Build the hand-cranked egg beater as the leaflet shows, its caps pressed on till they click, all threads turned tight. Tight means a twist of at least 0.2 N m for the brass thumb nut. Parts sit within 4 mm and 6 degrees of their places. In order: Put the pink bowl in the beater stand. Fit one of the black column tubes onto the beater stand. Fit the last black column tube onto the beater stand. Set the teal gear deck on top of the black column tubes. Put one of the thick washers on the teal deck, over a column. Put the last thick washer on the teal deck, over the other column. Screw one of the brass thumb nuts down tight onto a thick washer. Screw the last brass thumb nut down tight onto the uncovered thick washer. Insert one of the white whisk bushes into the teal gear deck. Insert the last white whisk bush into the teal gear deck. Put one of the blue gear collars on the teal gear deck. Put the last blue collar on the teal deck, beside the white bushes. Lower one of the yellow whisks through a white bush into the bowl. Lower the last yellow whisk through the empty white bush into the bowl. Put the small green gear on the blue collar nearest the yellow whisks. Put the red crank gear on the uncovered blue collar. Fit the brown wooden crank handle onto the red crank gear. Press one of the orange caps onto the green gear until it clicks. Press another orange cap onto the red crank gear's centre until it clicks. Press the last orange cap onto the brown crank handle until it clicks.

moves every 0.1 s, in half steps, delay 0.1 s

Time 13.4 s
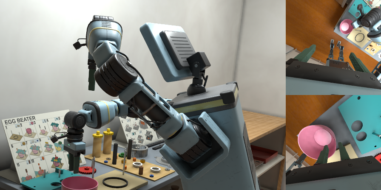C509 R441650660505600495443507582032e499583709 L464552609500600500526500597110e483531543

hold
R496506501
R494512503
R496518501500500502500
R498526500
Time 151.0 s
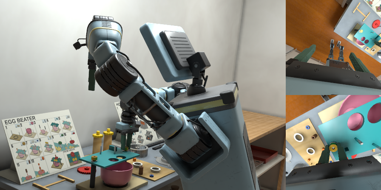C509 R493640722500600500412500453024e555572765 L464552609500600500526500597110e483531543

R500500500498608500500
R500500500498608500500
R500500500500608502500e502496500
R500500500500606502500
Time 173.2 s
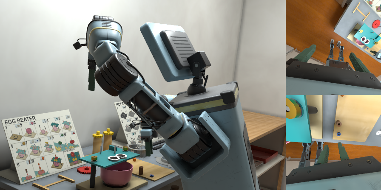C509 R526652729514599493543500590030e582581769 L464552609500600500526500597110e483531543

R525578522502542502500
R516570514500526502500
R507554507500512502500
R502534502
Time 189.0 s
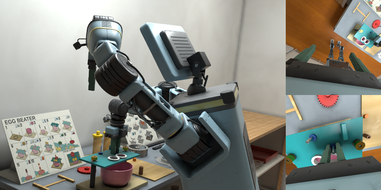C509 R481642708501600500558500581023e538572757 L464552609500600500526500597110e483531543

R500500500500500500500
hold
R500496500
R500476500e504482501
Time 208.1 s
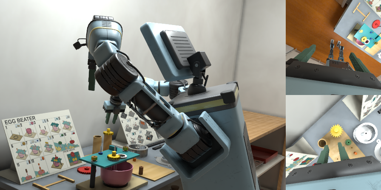C509 R467628801484593533590500544030e550569762 L464552609500600500526500597110e483530543

R491518567
R492520541502502502500
R495520520
R497512506
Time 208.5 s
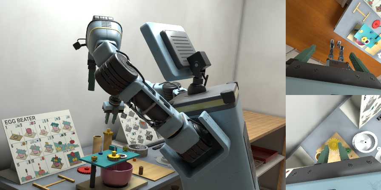C509 R466632812484593533591500542030e544573760 L464552609500600500526500597110e483531543

hold
hold
hold
R498518498
R498536498
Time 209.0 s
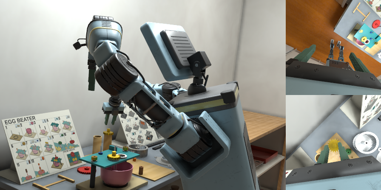C509 R466633812484593534591501542030e543574760 L464552609500600500526500597110e483530543

R498544498
R500540500
R500526500
R500512500
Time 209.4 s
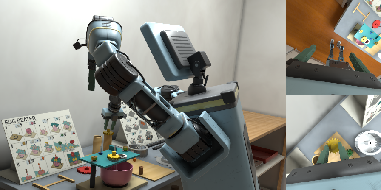C509 R466642811484593534591500542030e543578760 L464552609500600500526500597110e483531543

hold
R500502500
R500500500500500500470
hold
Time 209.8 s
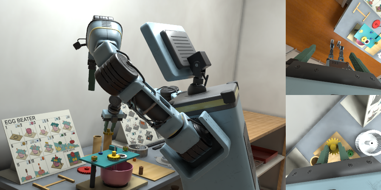C509 R466643811484593534591500542023e543578760 L464552609500600500526500597110e483531543

R500500500
hold
hold
hold
R500474500
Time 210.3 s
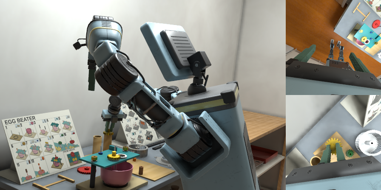C509 R466643811484593534591500542017e543578760 L464552609500600500526500597110e483531543

R500446500e506470501
R500422500
R500410498
R500400500
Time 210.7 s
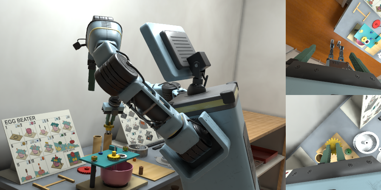C509 R466627811484593534591501542017e544571760 L464552609500600500526500597110e483531543

R500398500
R501398494e495456489
R505404480e503454492
R511428451500498500500e527464506
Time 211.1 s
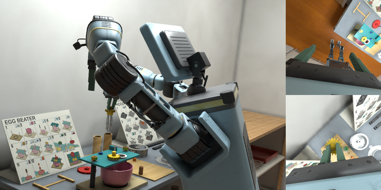C509 R466605809484593533591501542017e544562758 L464552609500600500526500597110e483531543

R517454422500496500500e546476515
R523474406500496498500e550484515
R522476400500496500500e545486512
R522484398498496500500e533490509
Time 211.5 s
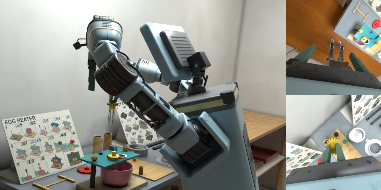C509 R471597787483593534589500545017e555558761 L464552609500600500526500597110e483531543

R522484398498496500500e527492506
R523490396498496498500e518492503
R523490396498496500500e510488499
R523492396498496500500e506486497
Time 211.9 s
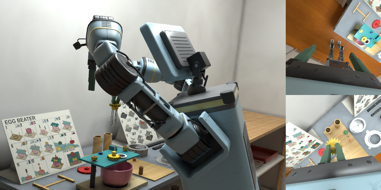C509 R475594767482593533588500548017e559556762 L464552609500600500526500597110e483531543

R523494396498496500500
R523496394500496498500
R523498394500494498500
R523500394e480478485
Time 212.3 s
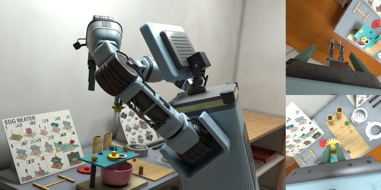C509 R479593745481593533586499551017e558552760 L464552609500600500526500597110e483531543

R523504396498496500500e480474483
R523506396498494500500e473474478
R521510394e465474475
R521516396498496500500e458472468
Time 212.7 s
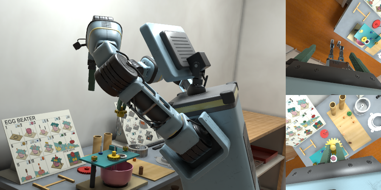C509 R484594722480593532585500553017e552547756 L464552609500600500526500597110e483531543

R522522398498494500500
R520534412
R516544428500498498500
R508544455
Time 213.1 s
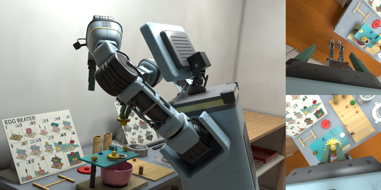C509 R488601702480593532583499555017e541543749 L464552609500600500526500597110e483531543

R503538480498498500500
R501526494
R500512500
hold
